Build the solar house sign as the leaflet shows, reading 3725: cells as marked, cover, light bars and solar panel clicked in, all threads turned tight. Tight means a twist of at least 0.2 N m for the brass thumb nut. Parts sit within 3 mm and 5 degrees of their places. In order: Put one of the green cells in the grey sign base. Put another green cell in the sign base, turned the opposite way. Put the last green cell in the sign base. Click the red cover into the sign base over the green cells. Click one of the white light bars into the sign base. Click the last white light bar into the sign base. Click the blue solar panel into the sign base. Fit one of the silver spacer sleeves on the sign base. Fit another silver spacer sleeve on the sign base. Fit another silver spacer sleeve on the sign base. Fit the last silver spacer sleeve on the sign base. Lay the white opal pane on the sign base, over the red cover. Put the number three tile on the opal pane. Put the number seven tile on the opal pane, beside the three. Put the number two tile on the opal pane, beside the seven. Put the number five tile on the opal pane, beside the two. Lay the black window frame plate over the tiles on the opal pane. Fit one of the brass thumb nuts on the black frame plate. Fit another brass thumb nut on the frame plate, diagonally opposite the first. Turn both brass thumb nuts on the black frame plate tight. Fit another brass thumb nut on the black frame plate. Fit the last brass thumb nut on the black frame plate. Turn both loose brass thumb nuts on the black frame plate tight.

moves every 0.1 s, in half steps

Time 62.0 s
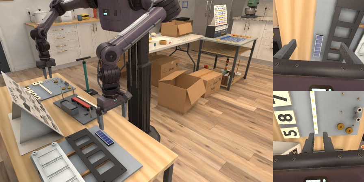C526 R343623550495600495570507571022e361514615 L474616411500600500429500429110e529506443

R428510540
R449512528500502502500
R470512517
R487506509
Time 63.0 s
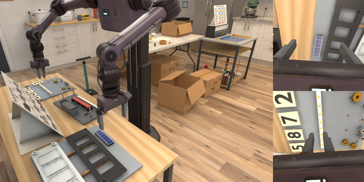C526 R330626557494600495571508570022e362514616 L474616411500600500429500429110e529506443

hold
hold
hold
R504526502
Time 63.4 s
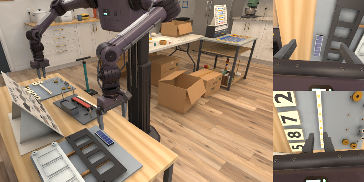C526 R330626557494600495571508570022e362514616 L474616411500600500429500429110e529506443

R504554502
R504576504e497532464
R502582502e498538456
R502570502e501536462
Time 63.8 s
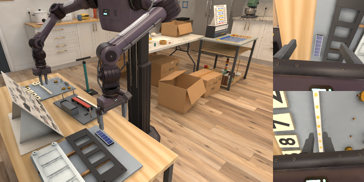C526 R331641557495600495571507570022e361521609 L474616411500600500429500429110e529506443

R504550502
R504524502
R504506502
hold
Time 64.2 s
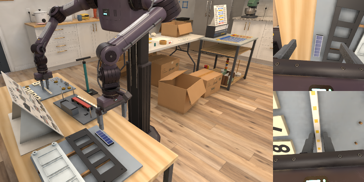C526 R331648557494600495571508570022e362524606 L474616411500600500429500429110e529506443

R500498500498500500478
hold
R502498502500500500500
hold
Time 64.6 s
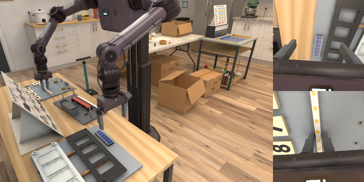C526 R331648557495600494571508570020e362524606 L474616411500600500429500429110e529506443

hold
hold
hold
hold
R502478500
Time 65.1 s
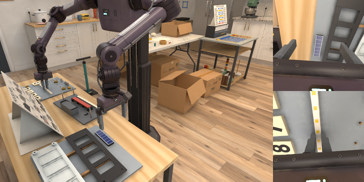C526 R331648557495600495571508570013e362524606 L474616411500600500429500429110e529506443

R504454496
R519432486
R543420470
R565426447500498500500
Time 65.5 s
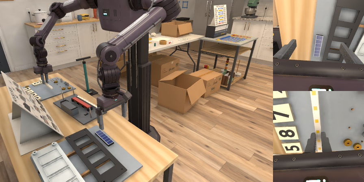C526 R337633552494600494571509570013e361518612 L474616411500600500429500429110e529506443

R582438431
R593454422502498500500e490500459
R597468420502498500500
R599478418500498498500
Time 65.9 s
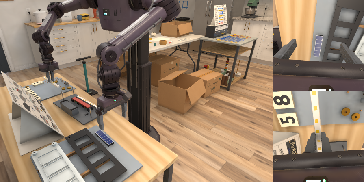C526 R357624535494600495570508571013e359517606 L474616410500600500429500429110e529506443

R599484418500498498500
R599490420500498500500
R599496418500498500500e506526404
R599504418500498500500
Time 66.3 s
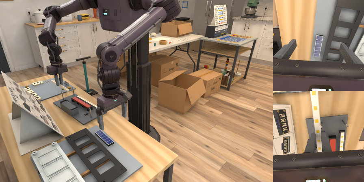C526 R379622516495600495569508572013e360523588 L474616411500600500429500429110e529506443

R597510420500498500500
R597520422
R591528426498498500500
R578536439
